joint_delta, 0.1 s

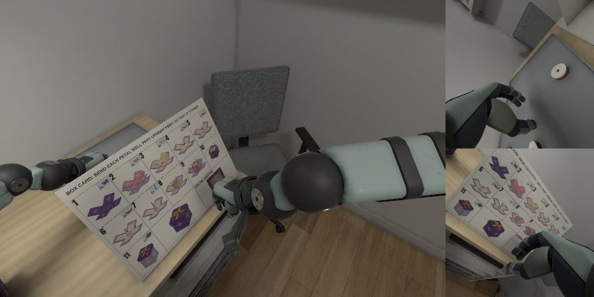R joints 118 21 88 131 64 10 -21, 367 32 173, 1 0 -100, 71 71 0, 14, tips 12 26 105, 20 53 105, 5 53 105, -8 34 55. L joints 97 87 71 104 31 17 -89, 513 454 57, 21 12 -97, -98 9 -20, 37, tips 12 -15 105, 20 -64 106, 5 -65 105, -8 -34 55. Torso joints 739. Base. Camera 133 12 613, 69 8 -72, 12 -99 0

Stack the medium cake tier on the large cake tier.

R500500500500500500500501t500499500i500500499m500500500r500500500 L523445505459559380422508t500505500i500497500m500496500r500500500 B500500500
